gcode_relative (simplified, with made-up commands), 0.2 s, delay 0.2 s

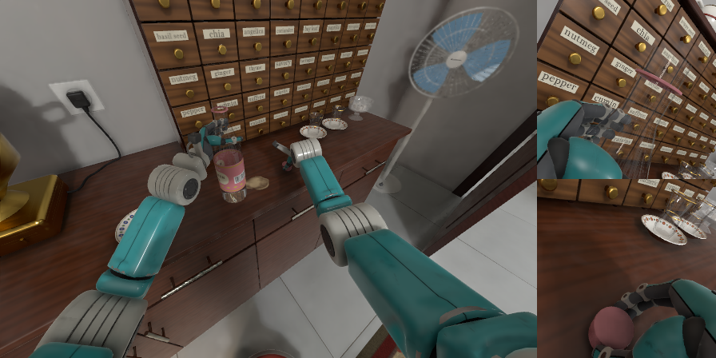R 550 -207 20, 34 32 -88, 68 -74 0, 27, tips 10 12 82, 16 49 83, 4 49 83, -6 27 39, -14 26 36. L 497 -43 191, 32 -95 0, -93 -31 -18, 57, tips 11 3 82, 14 -63 83, 3 -64 83, -8 -65 80, -19 -65 70. Camera 133 -23 378, 70 -20 -68, -27 -96 0

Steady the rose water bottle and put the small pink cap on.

T1 G91 G1 X-2.3 Y6.0 Z25.1 A0.1 B0.1 C3.9 S12.0
T2 G91 G1 X0.0 Y0.0 Z0.0 A0.0 B0.0 C0.0 S51.0
T2 M100 (index) 0.0 2.4 0.0
T2 M100 (middle) 0.0 3.3 0.0
T2 M100 (ring) 0.0 3.4 0.0
